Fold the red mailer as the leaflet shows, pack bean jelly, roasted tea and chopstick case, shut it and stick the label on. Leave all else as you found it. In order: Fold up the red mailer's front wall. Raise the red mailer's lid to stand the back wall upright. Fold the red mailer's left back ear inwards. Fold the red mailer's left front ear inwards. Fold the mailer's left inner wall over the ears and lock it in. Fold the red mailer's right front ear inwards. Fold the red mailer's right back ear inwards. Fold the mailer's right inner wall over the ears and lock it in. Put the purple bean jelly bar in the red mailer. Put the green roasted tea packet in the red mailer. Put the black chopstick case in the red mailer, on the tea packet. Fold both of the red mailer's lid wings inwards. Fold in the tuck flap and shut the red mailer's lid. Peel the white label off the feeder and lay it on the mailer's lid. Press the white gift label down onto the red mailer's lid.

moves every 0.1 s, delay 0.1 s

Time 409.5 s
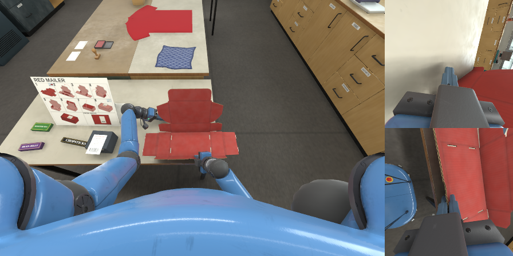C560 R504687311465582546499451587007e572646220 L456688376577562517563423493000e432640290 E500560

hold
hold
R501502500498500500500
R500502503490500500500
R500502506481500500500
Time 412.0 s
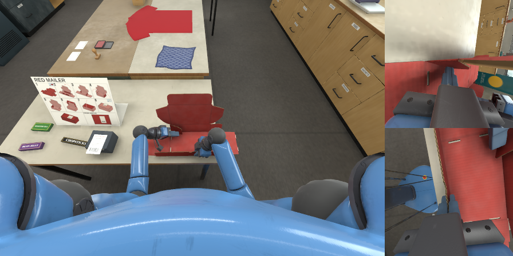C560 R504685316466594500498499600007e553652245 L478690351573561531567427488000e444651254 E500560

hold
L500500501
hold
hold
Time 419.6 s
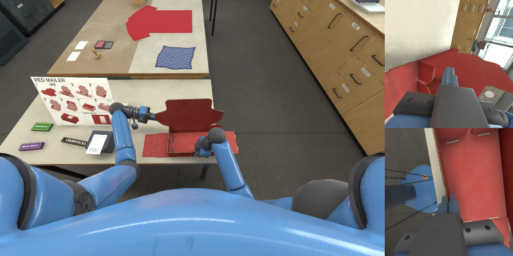C560 R504685316466594500497499600007e553652245 L459662356591541505541409502000e433645278 E500560

L500501501
L499501525
L499500536
L495502534500500501500
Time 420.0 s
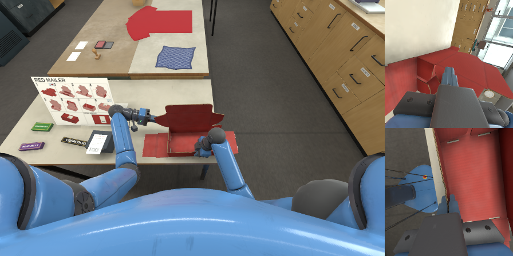C560 R504685316466594500497499600007e553652245 L459662360591541504541409502000e431642285 E500560

L477512521503497508500
L460521504506494515500
L457523484506494515500
L461523468505496513500
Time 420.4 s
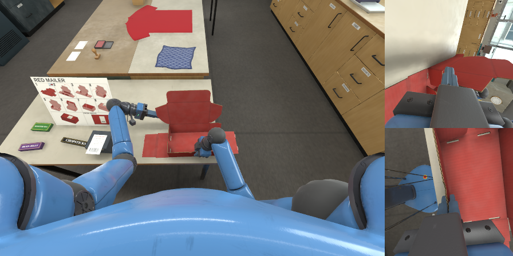C560 R504685316466594500497499600007e553652245 L447668365584553511553415500000e428642283 E500560

L465523460504497513500
L468521458504497513500
L470520459504497512500
L470519461503497511500
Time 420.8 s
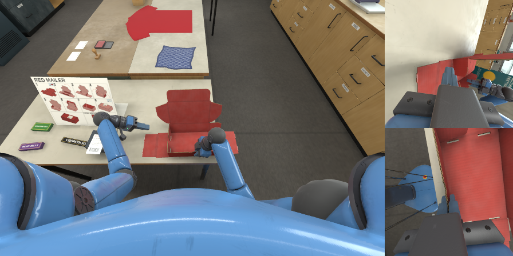C560 R504685316466594500497499600007e553652245 L431678348572567520569427497000e431648267 E500560

L472518464502498511500
L476516468502498510500
L486510481501499506500
L495504494500500503500
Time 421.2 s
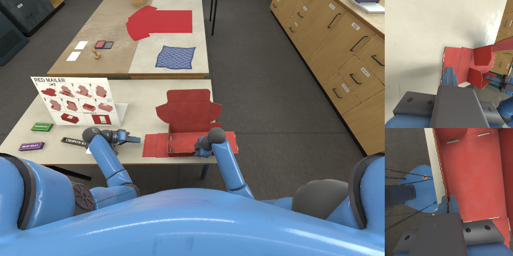C560 R504685316466594500497499600007e553652245 L420685333560576525579438498000e435651258 E500560

L499501500
hold
hold
L513492522499501494500
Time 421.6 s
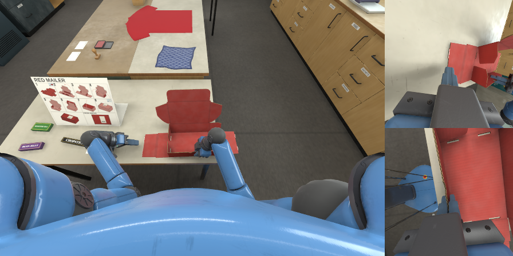C560 R504685316466594500497499600007e553652245 L419685332559577525580440497000e435651257 E500560

L527484543497503488500
L532481550496504487500
L532480551496503487500
L531480551496503487500
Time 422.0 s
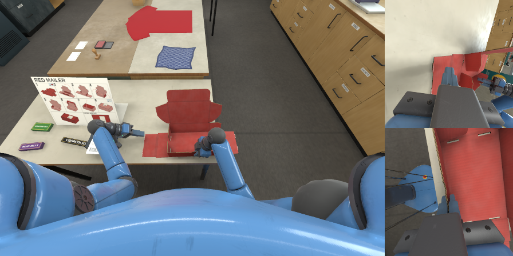C560 R504685316466594500497499600007e553652245 L431679350572567519569428497000e429646273 E500560

L531481550496502487500
L533480545496502488500
L535478538496502489500
L538477520495503488500
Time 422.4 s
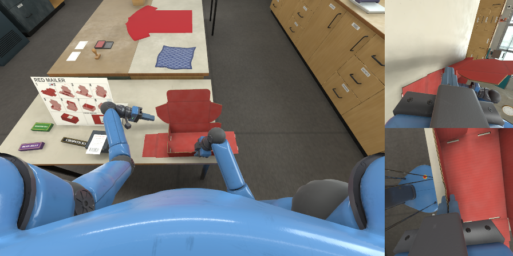C560 R504685316466594500497499600007e553652245 L445670371584554511554416500000e427637292 E500560

L537478501495505487500
L523486486497503491500
L508496478
L502500474500500499500
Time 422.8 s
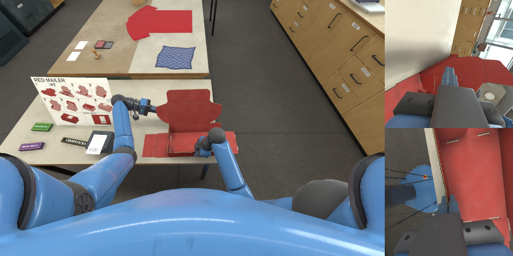C560 R504685316466594500497499600007e553652245 L458662369591542505542409502000e430639290 E500560

L501500474
L501501475
L501501475
L501500475500500499500
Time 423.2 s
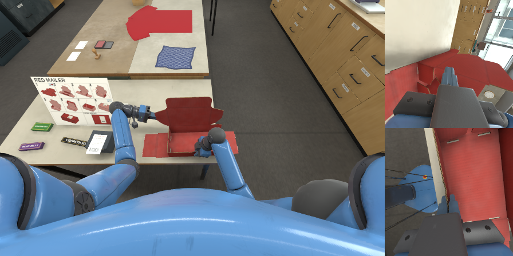C560 R504685316466594500497499600007e553652245 L458662358591541505541409502000e432645279 E500560

L501500477
L500501485
L500501494500500500500
hold
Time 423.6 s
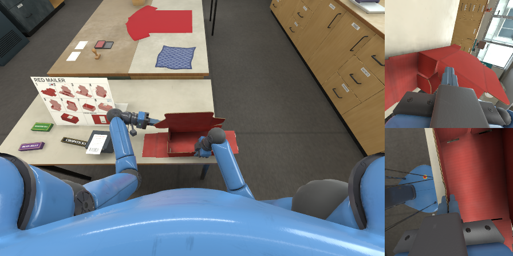C560 R504685316466594500497499600007e553652245 L458662350591541506541409502000e434647273 E500560

hold
hold
L500501514
L499501527
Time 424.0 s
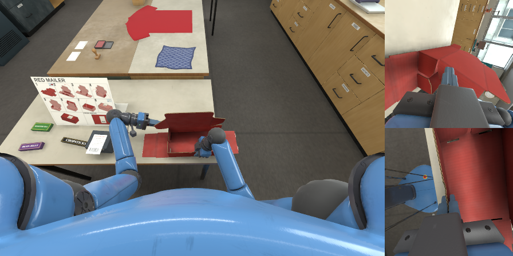C560 R504685316466594500497499600007e553652245 L458662350591541506541409502000e434647275 E500560

L499500532499501500500
L499500533
L499500533
L498501529
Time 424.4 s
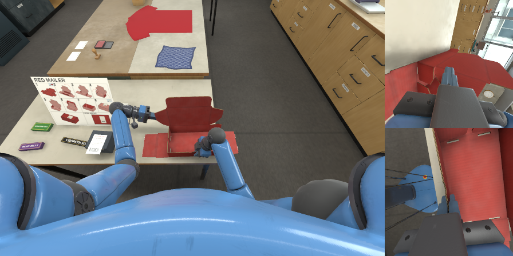C560 R504685316466594500497499600007e553652245 L458662364591540504540409502000e430641288 E500560

L498500518
L500500507
hold
L500500501
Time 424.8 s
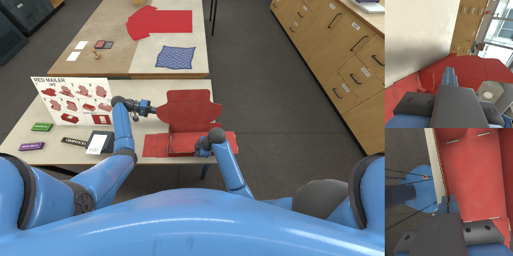C560 R504685316466594500497499600007e553652245 L458662370591541505541409502000e429638292 E500560

hold
hold
L479512494501499505500
L460523486503497509500
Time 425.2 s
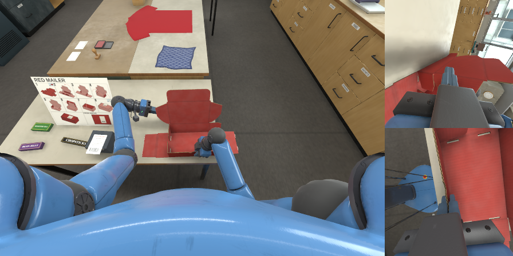C560 R504685316466594500497499600007e553652245 L454664369590544506544410502000e428638291 E500560

L458525474504496511500
L463523464505497513500
L465522459505497514500
L467521459505496515500
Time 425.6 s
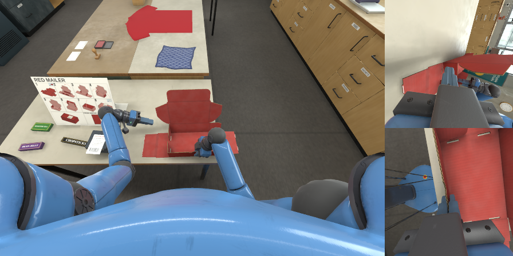C560 R504685316466594500497499600007e553652245 L436675355580559514560420498000e428645277 E500560

L468520460504497515500
L470519461504497514500
L472518463504497513500
R500505499 L475517467503497512500
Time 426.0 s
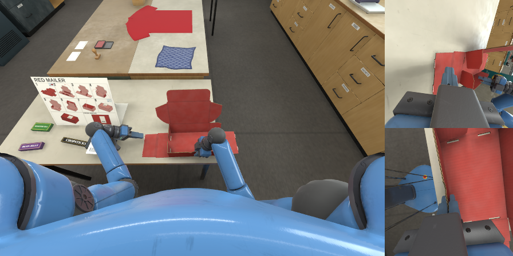C560 R504685316466594500497499600007e553652245 L423683337564573523575434497000e433650261 E500560

R501501500499501503500 L485516481500499507500
R503495500499500507500 L497515495497502502500
R503491501499499509500 L504513501496504499500
R503490501499499508500 L509510501496504499500
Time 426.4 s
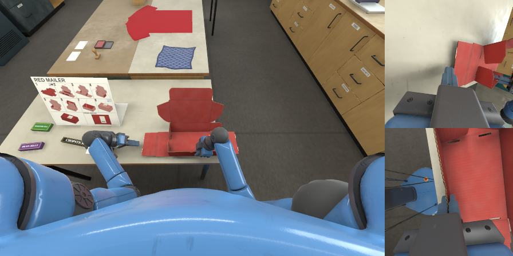C560 R505683316458591499497500600007e554652243 L420689332561577520579438497000e435650258 E500560

R502493500500499505500 L519506500496504499500
R500498499500499501500 L527500501496503499500
R498504499500500497500 L524489501500500500500
R497509500500500494500 L518478501504497501500
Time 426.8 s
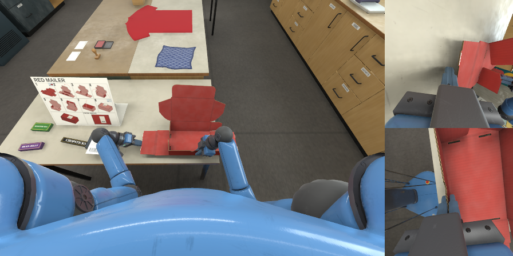C560 R505683315458591498496500600007e553652243 L429689333562577515578438497000e437651257 E500560

R496511501500499494500 L517475500504498501500
R497510500500500494500 L519477501504500501530
R498506499 L519483508507504496500
R499505499500500498500 L517489514510509491540
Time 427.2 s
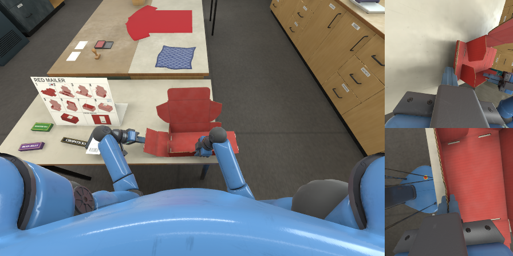C560 R504685316465594499496500600007e553652245 L437679335562575521578438492000e439651255 E500560

R498505500 L513494518515513489540
L512497520519516489540
L511496520519516489540
L512495519519515489540
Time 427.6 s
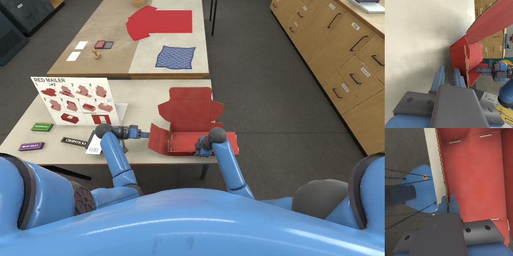C560 R504685316465594500497499600007e553652245 L442676342578558522562433459037e436650261 E500560

L514495519519514488528
L517495518518513487500
L520494517518513487500
L523494516517513487500
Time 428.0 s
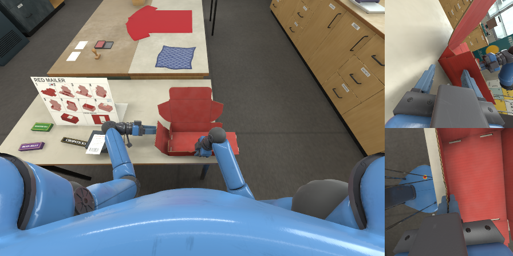C560 R504685316465594500497499600007e553652245 L450674350592536517536439429065e433648269 E500560

L527495514514512488500
L527497511510510490500
L517499506505506494500
L506500502502502498500
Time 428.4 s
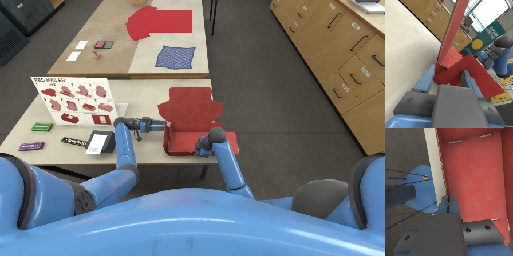C560 R504685316465594500497499600007e553652245 L460672354598519506516448416066e432645278 E500560

hold
hold
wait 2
L499501500
L499502500
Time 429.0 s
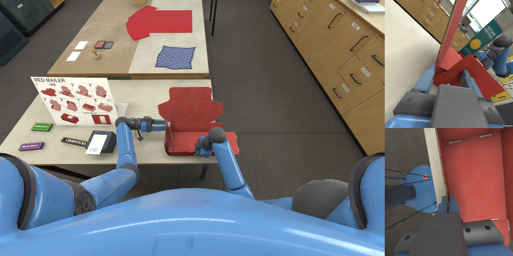C560 R504685316465594500497499600007e553652245 L461672354598519506515448416065e432645278 E500560

hold
hold
hold
L503502505500502500508
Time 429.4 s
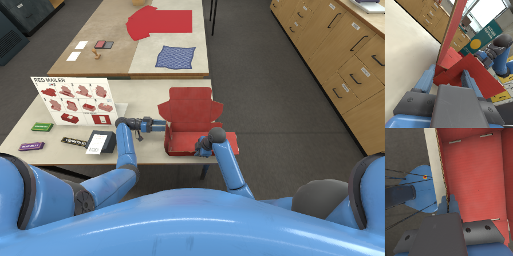C560 R504685316465594500497499600007e553652245 L460673354598519506515448416065e432645278 E500560

L507503509500504500500
L510505509500504500500
L512505505
L512504502
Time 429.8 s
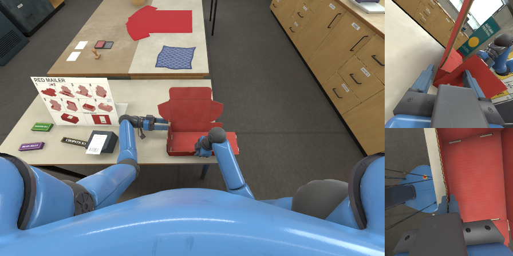C560 R504685316465594500497500600007e553652245 L465674357598518501511448415074e432643283 E500560

L511504500500500500494
L510504498
L508503497500499500489
L506501495
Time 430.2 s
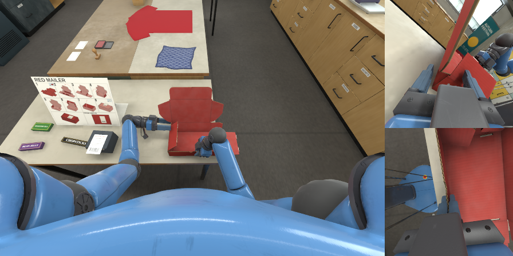C560 R504685316465594500497499600007e553652245 L467675357598518501510448415072e433643282 E500560

L505501495500499500485
L504501496
L504501496500500500494
L504502496
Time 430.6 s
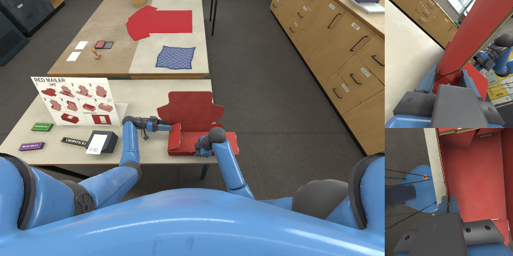C560 R504685316465594500497499600007e553652245 L468674354599517501510448415053e434645280 E500560

L503501496
hold
L502502498
L502502499
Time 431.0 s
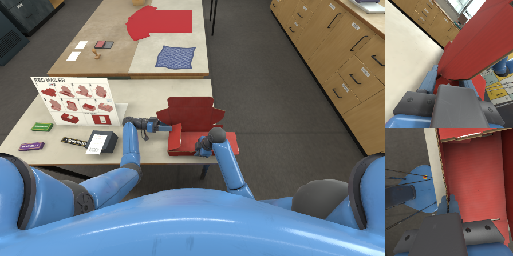C560 R504685316465594500497499600007e553652245 L469674354599517501510448415053e434645279 E500560

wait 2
L502504499500500501500
L502506499500500502500
L502508499500500503500
L501508499500500504500
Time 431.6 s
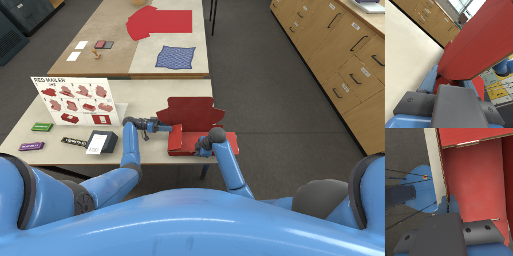C560 R504685316465594500497499600007e553652245 L469675354598519501511448415052e434645279 E500560

L500507498
L500507498500500503500
hold
L500504499
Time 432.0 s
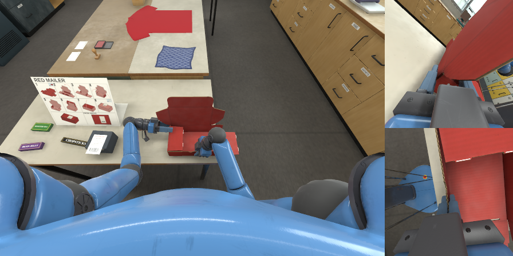C560 R504685316465594500497499600007e553652245 L469677353597522502513448415052e435645278 E500560

hold
hold
L500504499
L499504499500499501500
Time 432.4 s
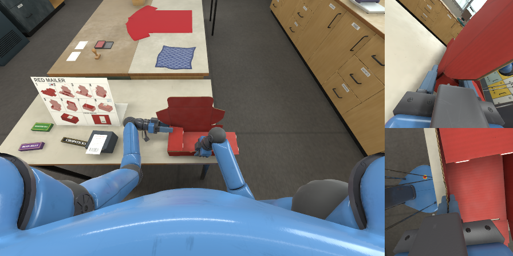C560 R504685316465594500497499600007e553652245 L469677353597522502513448415052e435645278 E500560

L498504499500493501500
L497504500500487501500
L497504500500484502500
L497504500500484502500
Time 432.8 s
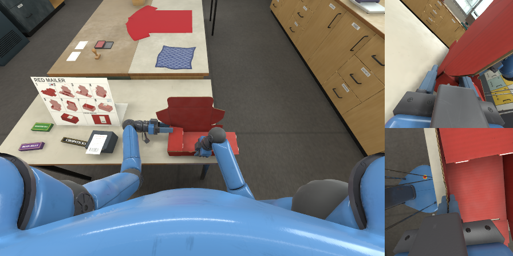C560 R504685316465594500497499600007e553652245 L469677354596523514525448418053e437649269 E500560

L497504500500484501500
L497504499500483501500
L498504498500483502500
L499505497500484502500
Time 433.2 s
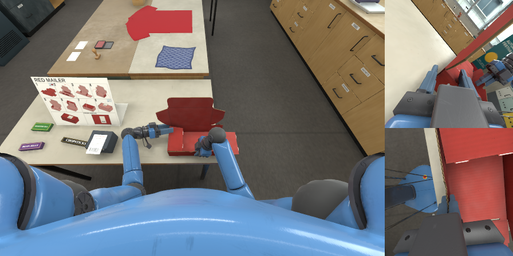C560 R504685316465594500497499600007e553652245 L467677354589524538545448427053e441651255 E500560

L500505496501484503497
L501506494501484505508
L503507492501484506500
L503508491500485507500
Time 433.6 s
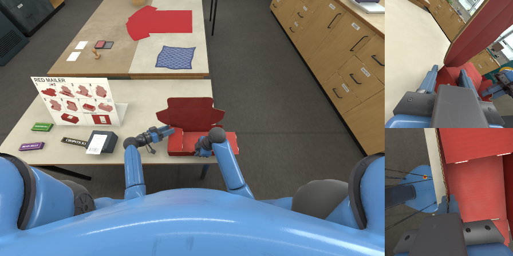C560 R504685316465594500497499600007e553652245 L468678352576527559564452440053e446651240 E500560

L503508491499486509500
L504509492498487510500
L504508492497488510500
L504508493496490511500
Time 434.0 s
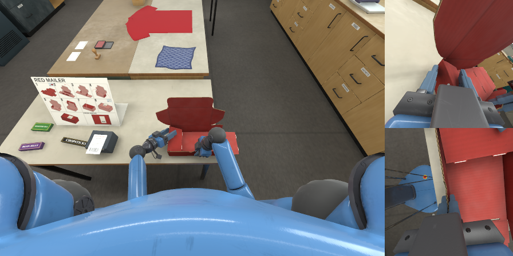C560 R504685316465594500497499600007e553652245 L469680349557537574581461457052e447649226 E500560

L504507493494491512490
L503507493493491512500
L503507494492492511500
L504508494491493511505
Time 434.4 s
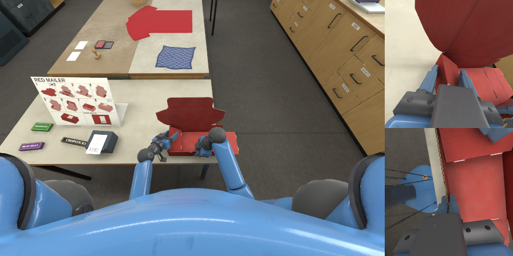C560 R504685316465594499497499600007e553652245 L470682347537551578593475472046e442648222 E500560

L505508493489493510506
L504509492488493509505
L503510493487493508500
L502510494486494507500
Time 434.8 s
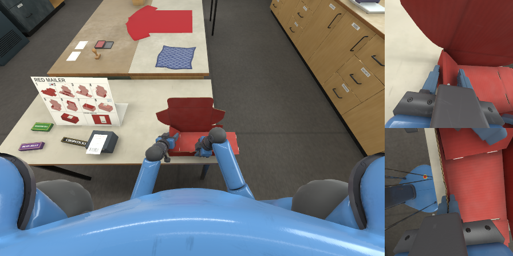C560 R504685316466594499497499600007e553652245 L471685345519567572598487486055e439649226 E500560

L499510497486494507500
L499511497485494506490
L498510497486495505490
L499511497488496505490
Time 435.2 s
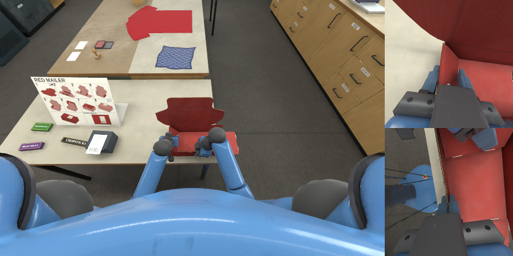C560 R504685316466594499497499600007e553652245 L470688343504581559600496498043e441651235 E500560

L497509499492498503490
L498506500496500500490
L497504500498500500490
L497503500499500500490
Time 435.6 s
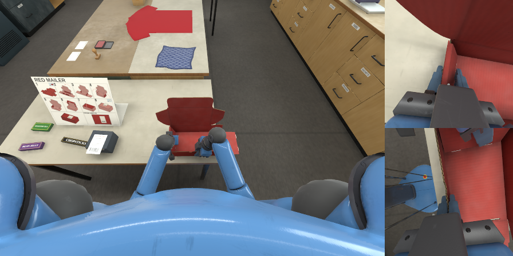C560 R504685316466594499497499600007e553652245 L468690343500586551600499501031e441651238 E500560

L496502500499500501490
L496502500499500502490
L496501501499500502490
L496500501499500502490
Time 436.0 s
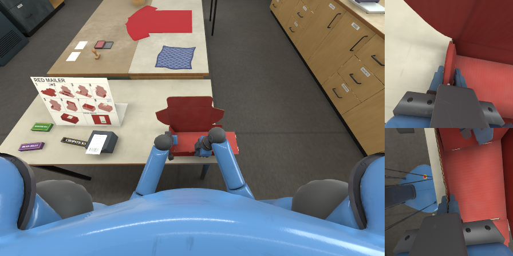C560 R504685316466594499497499600007e553652245 L467690342501586551600498501026e441651238 E500560

L497499501499500503490
L498498501499500502490
L499498501500500502490
L500498500500500502490
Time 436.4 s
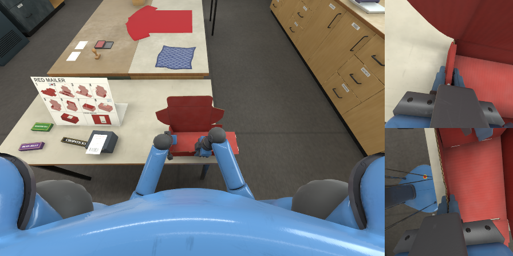C560 R504685316466594499497499600007e553652245 L466689342501586550600498501018e442651238 E500560

L500498500500500502491
L501498501500501502492
L501498501500501501492
L501499500500500501492
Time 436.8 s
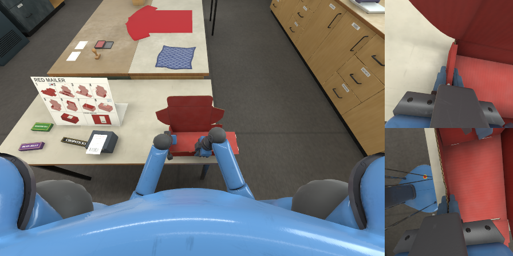C560 R504685316466594499497499600007e553652245 L466689342500586550600499501016e442651238 E500560

hold
hold
L501499500500501501504
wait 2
L502503500502501501500
L502507500503500500500
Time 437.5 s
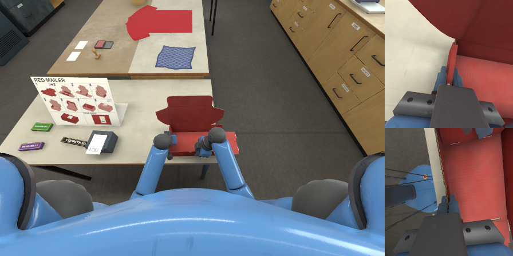C560 R504685316466594499497499600007e553652245 L466689342500586550600500501015e442651237 E500560

L501511500503500500500
L501514499
L501517499499500501504
L501519499
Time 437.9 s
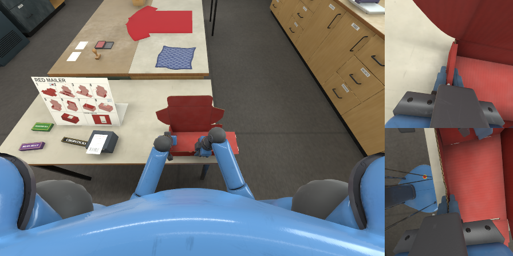C560 R504686317466594500497499600007e553652246 L466690343499584554600500501016e441651237 E500560

hold
L501517500500500500507
hold
hold
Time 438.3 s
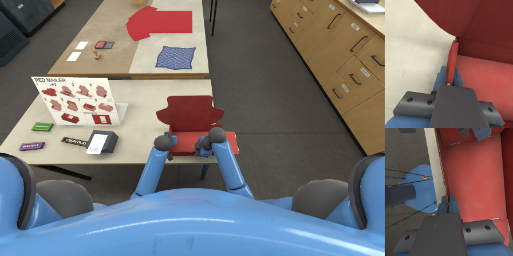C560 R504686317466594500497499600007e553652246 L466691343500585552600499501016e441651238 E500560

hold
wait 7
L502510501501500501510
L503505501500500501500
L504500501500500500500
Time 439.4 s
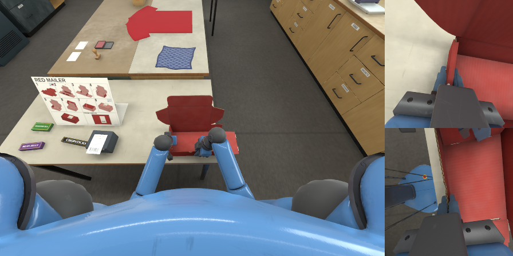C560 R504685316466594500497499600007e553652245 L466691342500586550600500501016e442651238 E500560

L505497502501500500511
L506497502
L504501501501499501472
L501501501
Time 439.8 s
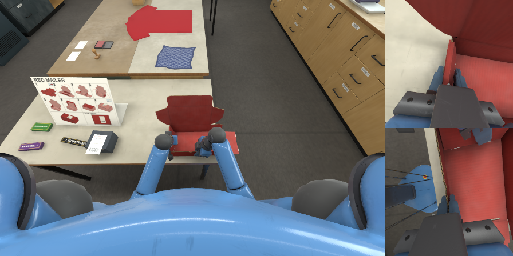C560 R504685316466594499497499600007e553652245 L467690342499587550600500501029e442651238 E500560

L499501501
L499500501
L498500501
L499499501
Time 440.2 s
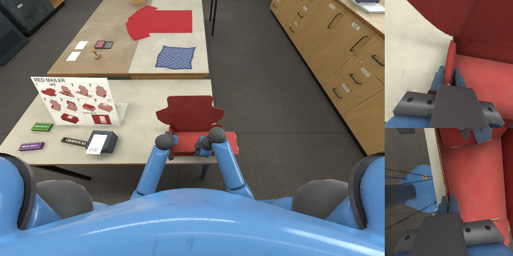C560 R504685316466594499497499600007e553652245 L466690342500587550600499501018e442651238 E500560

L500498500
L500496500
L501495500
hold
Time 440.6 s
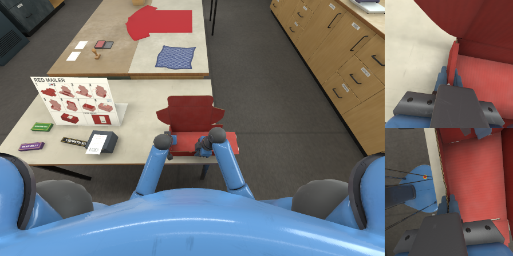C560 R504685316465594499497499600007e553652245 L466690342499586550600500502013e442651238 E500560

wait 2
L502497500499500499507
hold
L501500500500500499500
L501504500502500499500
